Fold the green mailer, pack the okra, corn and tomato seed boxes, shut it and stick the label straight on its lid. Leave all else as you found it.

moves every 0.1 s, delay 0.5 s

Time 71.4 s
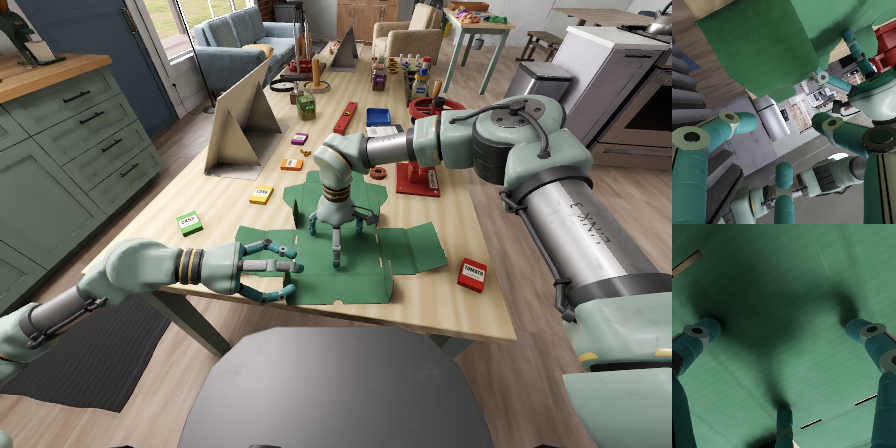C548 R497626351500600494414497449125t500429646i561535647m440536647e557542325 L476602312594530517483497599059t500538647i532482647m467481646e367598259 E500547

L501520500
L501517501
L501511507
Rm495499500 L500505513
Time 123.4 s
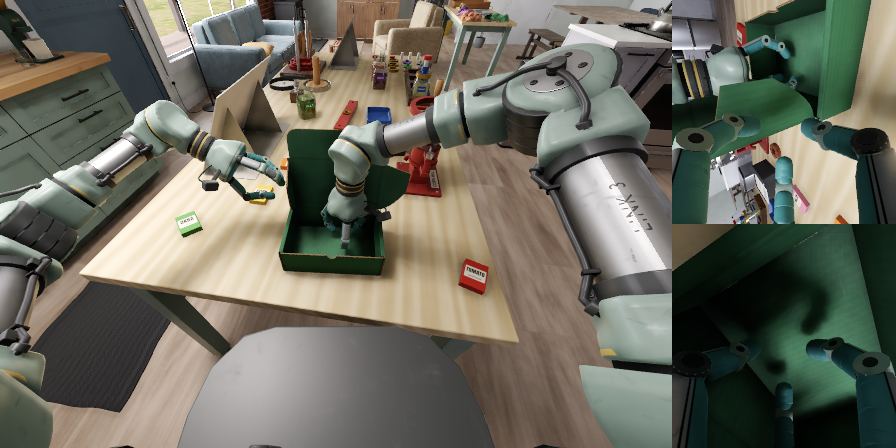C548 R503618352495600502413496451050t500467647i528516646m472516646e561526319 L459592363581559496445572457048t500530646i530481646m473485646e384568300 E500547

R552482485496535526500 L548502464517526526500
R555487488494534527500 L561502476516526526500
R557491494492533528500 L568503486514527525500
R557493499490532528500 L569504495513528525500
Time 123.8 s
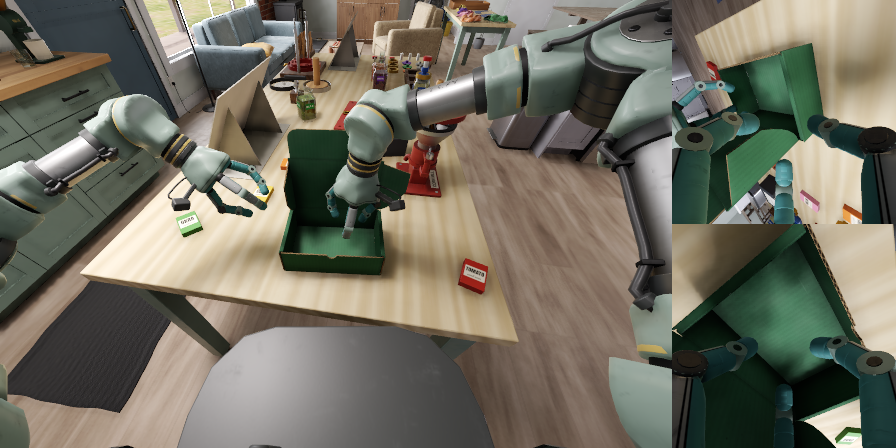C548 R507601346482598506406484470057t500463647i531518647m469518647e577517313 L454592345563578498423562486052t500533646i530483647m471483646e375561293 E500547

R557494506488531528500e567543450 L564507509510529526500
R556495511487530529500e555543452 L554513525509527525500
R554495517485529529500 L538521539506522521500
R550495524485526528500 L523531545504516515500
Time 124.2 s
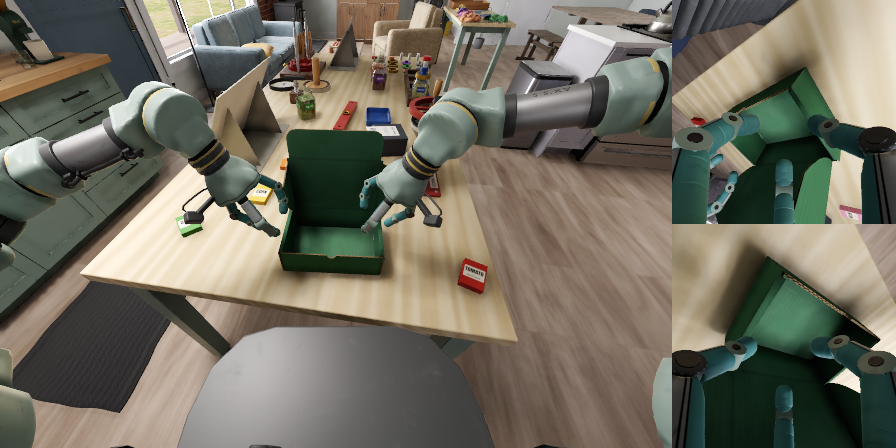C548 R522596343458590513410457507058t500463647i532519647m468518647e605523300 L469593335538592499409538519051t500534646i529483646m471483646e386553304 E500547

R541495534486521524500 L511543540
R530495546489515519500 L504553530501505503500
R517495556493509512500 L501556518
R504496559 L499552510
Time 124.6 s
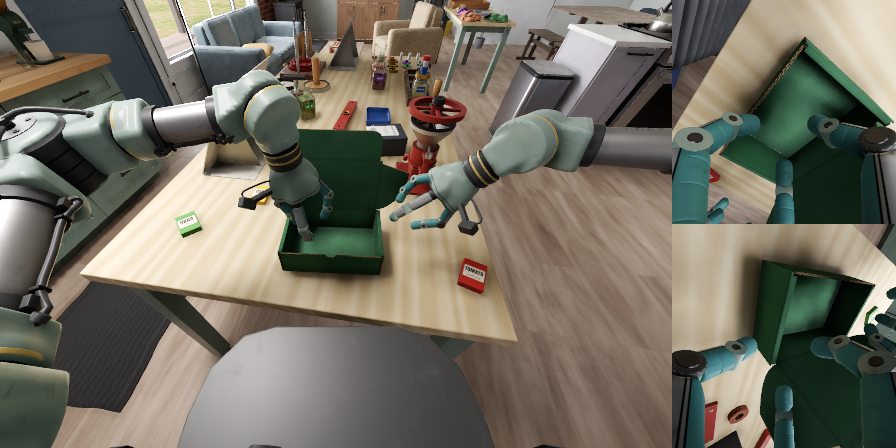C548 R538594346437575519436435541058t500463647i532519647m468518647e624536285 L486597341512599500413510548051t500533646i529483646m471483646e412542319 E500547

R487496551 L499543504
R475497537 L499534501
R469497521 L500524499
R471498509 L499518498
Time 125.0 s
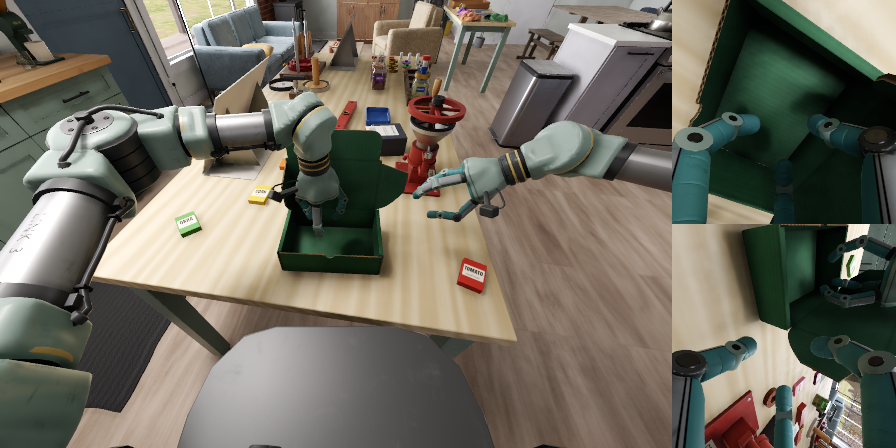C548 R550593359425562523461431561058t500463647i532519647m468518647e627545283 L489612352505600501417504556051t500533646i529483646m470483646e422548322 E500547

R480498502 L499513498
L499511498
Lt500501501
Lt500500501i499501501m502501500
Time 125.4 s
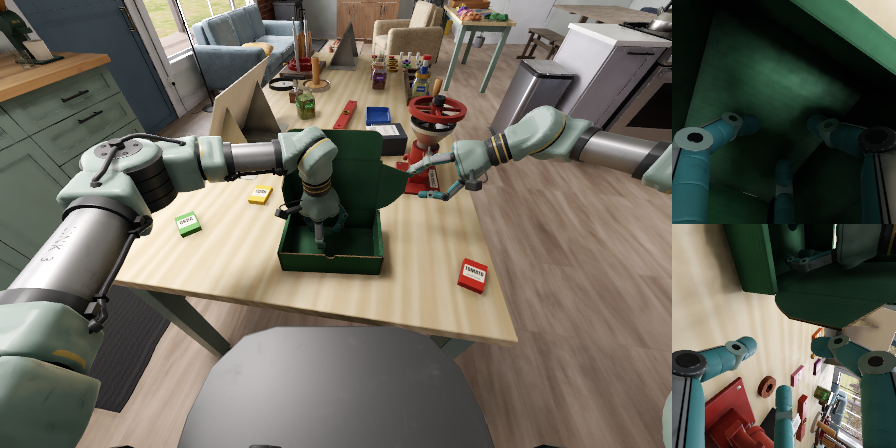C548 R545592372424561523463431562058t500463647i532519647m468518647e618546294 L489625353505600501417504556051t500533646i529483646m470483646e423556322 E500547

Lt500496499i495503499m506503498
L499511498t500493499i490506498m510506497
Lt500492498m509505497
Lm505503499
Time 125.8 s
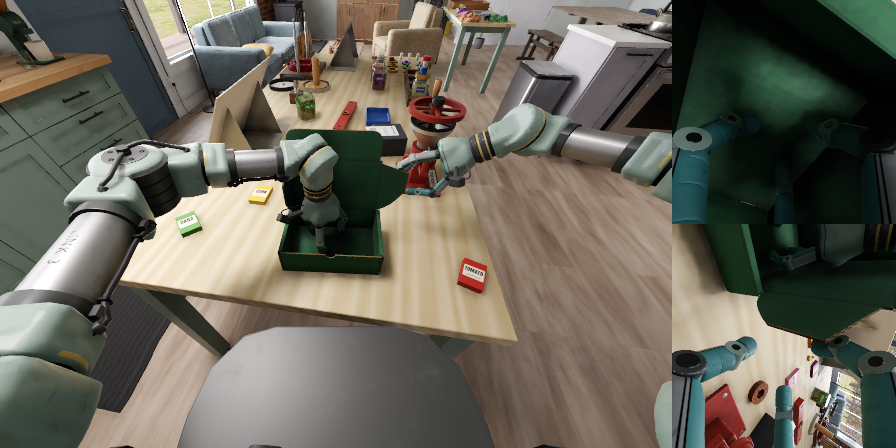C548 R540592374424561524464430562058t500463647i532519647m468518647e616545297 L489626354505600502417503556052t500534646i529483646m470483646e424558323 E500547

R501499496 Lt500498501i500500501m499499501
R504499486501499500500 Lt500500502i504498502m495497502
R507499475502496500500 Lt500501502m495497502
R504500468504492499500 Li505497502m495497501
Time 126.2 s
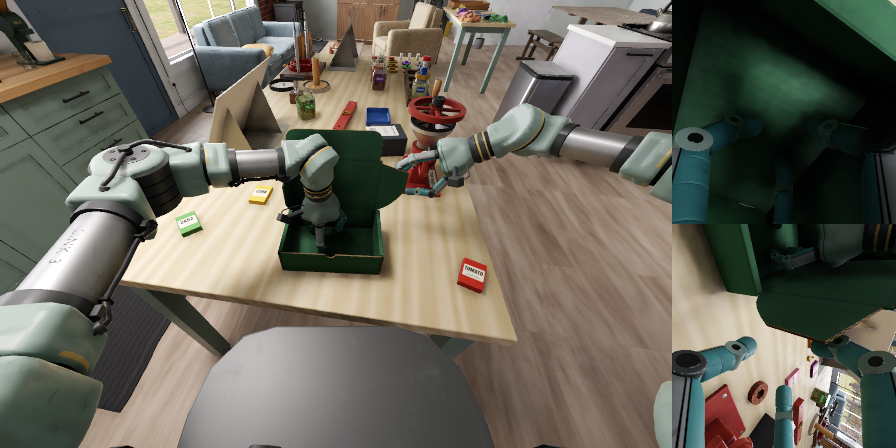C548 R540592374424561524464430562058t500463647i532519647m468518647e616545297 L489627355504600502417502556038t500531644i523487644m479488644e424558323 E500547

R499500465506489499500 Lt500501502i506497502
R490501467506487499500 Lt500501502i506496502
R484501471505486499500i502497500 Lm498499501
R479501477502487499500 Lt500502502
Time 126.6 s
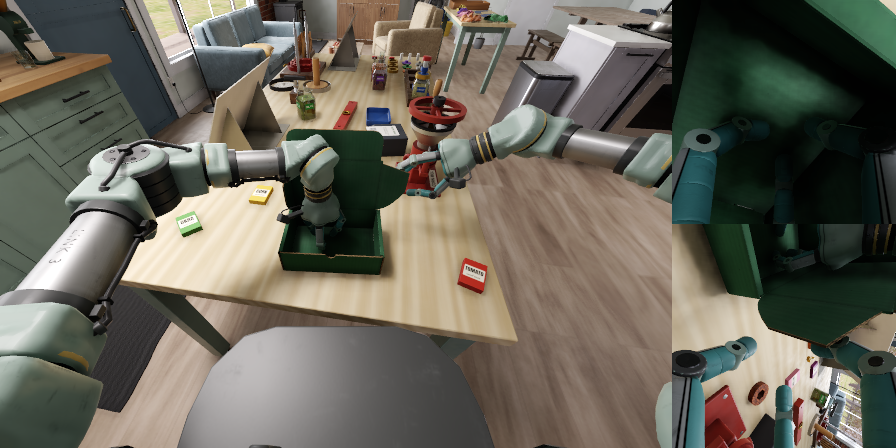C548 R541592371424561523463430561058t500463647i532519647m468518647e619545295 L489627355504600503417501556039t500531645i521488644m476486645e424557323 E500547

R475500484499488499500i503497501 Lt500502501i505497502
R472500492496492499500
R470499499495496499500i503498501
R470498503494498500500i504499500
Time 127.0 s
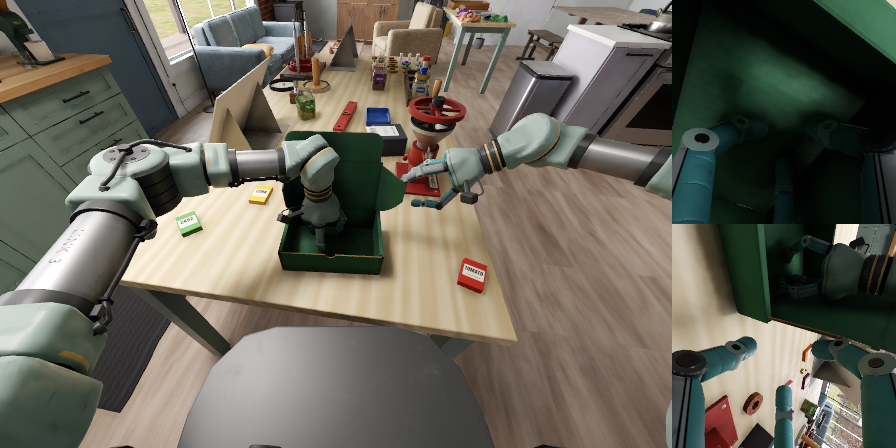C548 R540592361422560518455427552058t500463647i530520646m468518647e622546291 L489626355504600503417501556043t500531645i523487644m473485646e424557323 E500547

R470497505495500501500t500502500i499499500m502499500
R470496506496500503500t500506498i492498498m507496498
R471496506498500505500t500510497i487496497m513493496 Li505496502
R477497506t500514496i482493494m518490494 Lm499499500
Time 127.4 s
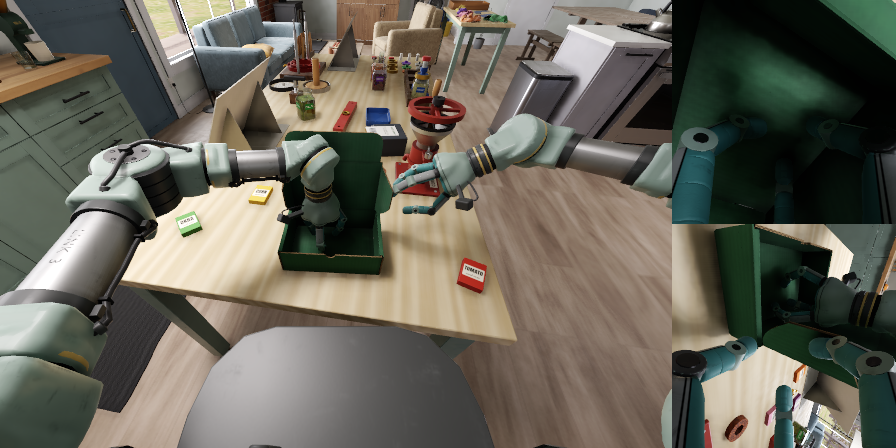C548 R532593357421561508450429549057t500463647i531517647m468518647e619546295 L489626355504600503417501555044t500532645i524487644m472484646e424557323 E500547

R482498505500500503500t500508498i490497497m512495497
R486499504t500507499i491498498m513495497
R488499504i496501501m510497498
R491499504t500505499i493499499m513495496
